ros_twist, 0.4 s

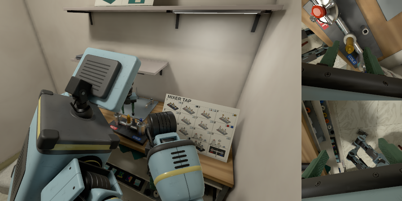R 299 -302 218, 0 0 -100, -77 -63 0, 110. L 405 175 155, 0 0 -100, 94 -33 0, 52. Base. Camera 99 -544 687, 48 72 -51, 83 -55 1

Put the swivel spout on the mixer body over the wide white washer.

right_twist: {linear: {x: 0.000, y: 0.000, z: 0.000}, angular: {x: 0.00, y: 0.00, z: 0.00}}
right_gripper: {position: 0.110}
left_twist: {linear: {x: 0.113, y: 0.102, z: -0.110}, angular: {x: -0.01, y: 0.00, z: -0.26}}
left_gripper: {position: 0.055}
cmd_vel: {linear: {x: 0.000, y: 0.000}, angular: {z: 0.000}}
